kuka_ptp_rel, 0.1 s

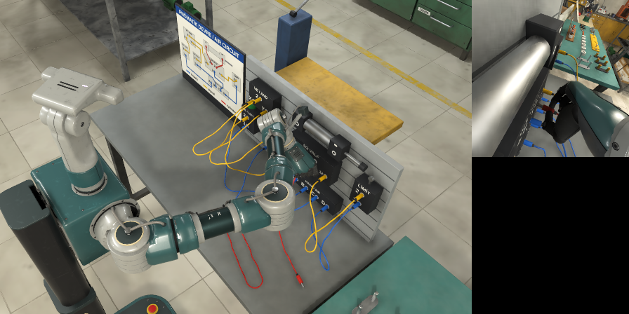R joints 91 22 -96 75 58 -101 151, 675 -124 193, 37 6 -93, -3 -100 -8, 0, tips 19 35 106, 19 56 108, 6 45 63, -10 43 55, -22 42 51. Torso joints 690. Base. Camera -71 -716 1277, 41 53 -74, 79 -61 0

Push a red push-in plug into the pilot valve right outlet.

PTP_REL {A1 -0.14, A2 0.13, A3 -0.02, A4 0.18, A5 -0.10, A6 0.05, A7 0.12}
GRIP(0.0)
SET_thumb({thumb_x -0.7, thumb_y -5.0, thumb_z 3.0})
SET_index({index_x 0.0, index_y 4.0, index_z 3.1})
